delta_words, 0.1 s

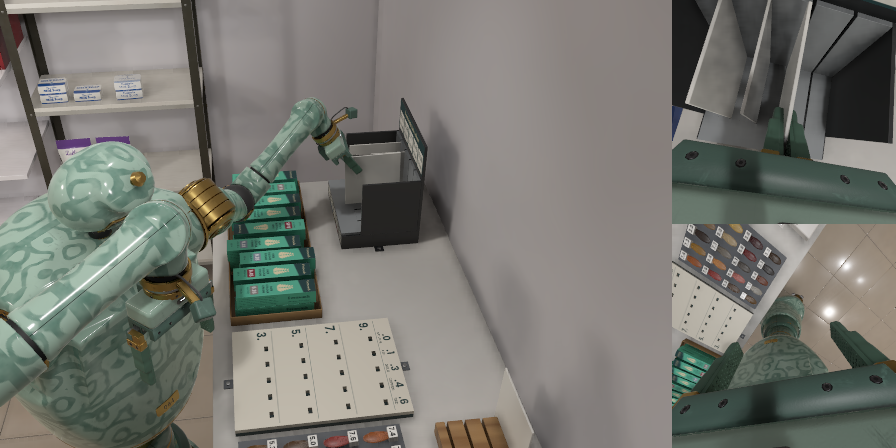R -217 733 689, 0 100 0, -54 0 -84, 110. L 64 980 1572, 59 80 9, 14 1 -99, 4. Base. Camera 1140, 1 60 80, 100 -1 0

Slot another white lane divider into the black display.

R right 0 L right 9 down 5 near 2 tipaway 0 close 4 B500500500
